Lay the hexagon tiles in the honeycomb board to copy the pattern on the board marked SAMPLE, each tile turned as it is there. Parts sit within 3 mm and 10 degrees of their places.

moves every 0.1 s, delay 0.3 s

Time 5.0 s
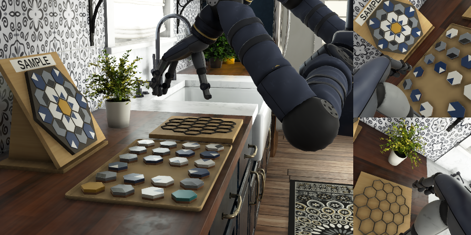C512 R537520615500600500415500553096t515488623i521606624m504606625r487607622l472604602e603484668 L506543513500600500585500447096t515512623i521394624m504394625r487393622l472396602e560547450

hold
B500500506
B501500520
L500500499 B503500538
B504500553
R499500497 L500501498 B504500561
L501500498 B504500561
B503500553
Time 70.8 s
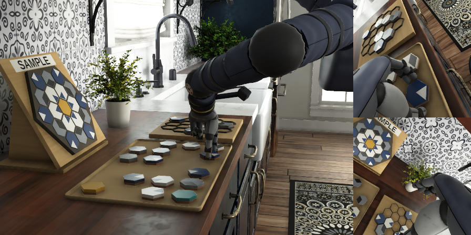C512 R525490588500600500404500528096t515488623i521606624m504606625r487607622l472604602e575454657 L524588549500600500486500401051t515487625i524421626m507421626r490460566l478461560e545515456

Lt500499499i500501499m500502499
L500499500t501494499i499502499m500502498l501500499
L500493500t501489498i499503499m500504498r500500497l501500497
L501486501t501487498i499505499m499505498
L502481507500498500500r500500497l501500497
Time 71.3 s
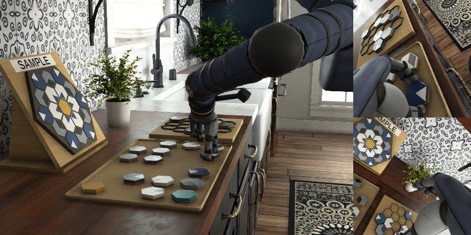C512 R525490588500600500404500528096t515488623i521606624m504606625r487607622l472604602e575454657 L524589549500600500486500401044t515484624i524426625m507426626r490460566l478461560e545516456

L503480515500495500500i500506500m500506499r500500497l501500497
L507483529500491500500
L510489541500487500500i500506499r499500497l500500498
L512494550500484500500
L514498554500483500500r500499497l500500498
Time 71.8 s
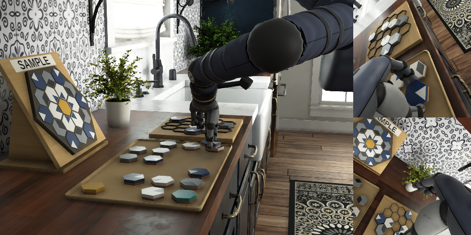C512 R525490588500600500404500528096t515488623i521606624m504606625r487607622l472604602e575454657 L525580555500600500493500400042t515483624i524426626m507426625r491460561l480461555e543514458

L514500555500483500500
L514500555501482500500
L514500555501482500500r499499499l500499499e479522558
L514499555500482500500e483521564
L514500555500482501500e488520567
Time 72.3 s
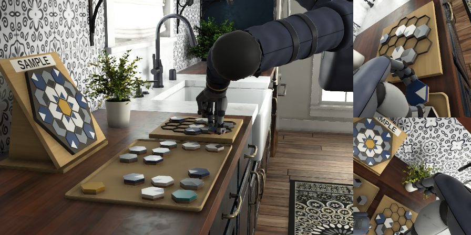C512 R525490588500600500404500528096t515488623i521606624m504606625r487607622l472604602e575454657 L531579581500600499520499402042t515483624i524426625m507426625r491459558l479461553e531519475

L514500555500482501500t500488498r500499499l500499499e494518569
L513501555500483500500
L513502554500483500500
L514504550500483500500
L513504545500485501500e515508557
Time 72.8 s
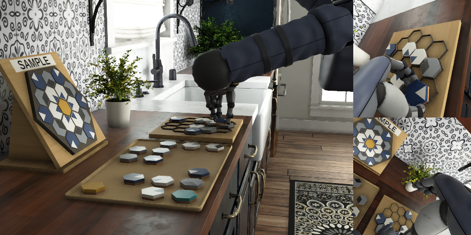C512 R525490588500600500404500528096t515488623i521606624m504606625r487607622l472604602e575454657 L538579610500600500551500414042t515483624i524426625m507426625r490458556l478459551e523530509

L509504533500489501500e513504541
L505503521500494501500e509502524
L502502509501497500500
hold
hold
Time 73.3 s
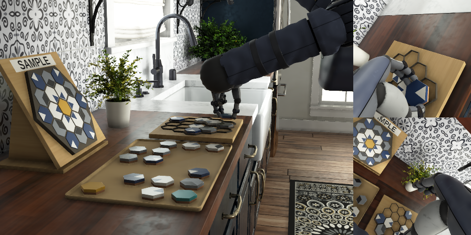C512 R525490588500600500404500528096t515488623i521606624m504606625r487607622l472604602e575454657 L544581634500600499571499430041t514482624i524426625m507426625r490458556l478459551e529536543

hold
L500504500
L500509500
L500510500
L500509500t501491499i499504499m500505499r500499500
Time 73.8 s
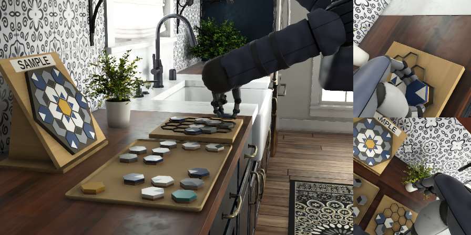C512 R525490588500600500404500528096t515488623i521606624m504606625r487607622l472604602e575454657 L544581635500600500572500431041t514482624i524426625m507426625r490458556l478459551e530537543

L500505500t500497500i500501500m500502500
L500502500t500501500i500499500m500499500r500501500
L501501499t500502500i500498500m500498500r500501500
Lt500503500i500497500m500496500
L500500500t500504500i500496500m500496500
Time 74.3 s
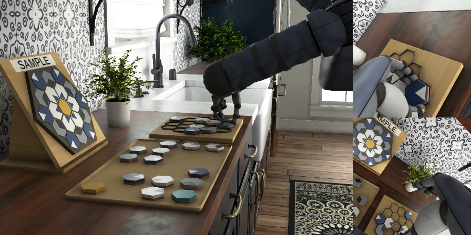C512 R525490588500600500404500528096t515488623i521606624m504606625r487607622l472604602e575454657 L544585635500600500572500431044t514484624i524425625m507426626r490457556l478459551e531539543

L500498500i500495500m500493500r500500503l500500503
L500493500i500496500m500496500r500501504l500501503
L500488499r500501507l500500504
L498484494l501501504
L496482485t501500500r500501504l500500503
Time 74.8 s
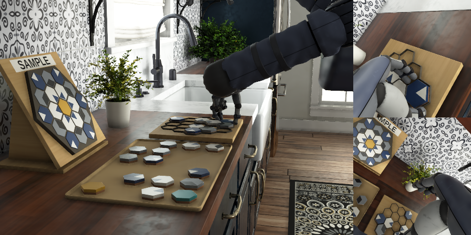C512 R525490588500600500404500528096t515488623i521606624m504606625r487607622l472604602e575454657 L544584635500600500572500431055t514488624i524419625m507418626r490459559l478459553e530538543

L493485471500501500500r500500502e488491475
L490490458r500500502l500500502e486492461
L488495450499501500500e488495450
L487498446e492497444
L487500445500502500500l501501501e496495440
